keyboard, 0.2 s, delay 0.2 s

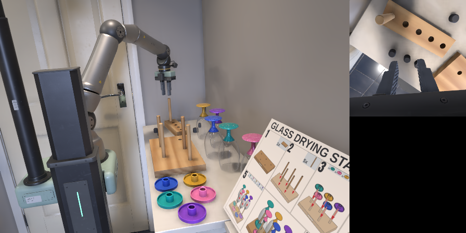R -66 266 1374, 0 100 0, 81 0 -59, 29. Base. Camera 489, -2 28 96, 100 8 0

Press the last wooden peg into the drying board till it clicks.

> d2 f8 w24
